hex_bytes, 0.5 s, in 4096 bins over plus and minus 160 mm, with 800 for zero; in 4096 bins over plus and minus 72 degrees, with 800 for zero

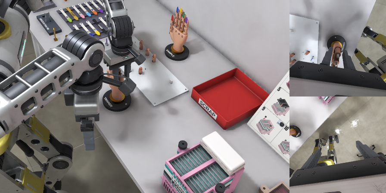R -89 601 487, 0 100 0, 10 0 -99, 110. L -34 809 865, 0 100 0, -84 0 -54, 32. Base. Camera 1758, 4 72 69, 100 -6 0

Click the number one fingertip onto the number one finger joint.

80080080080080080000072B6EC4EF800800800B6A800800800
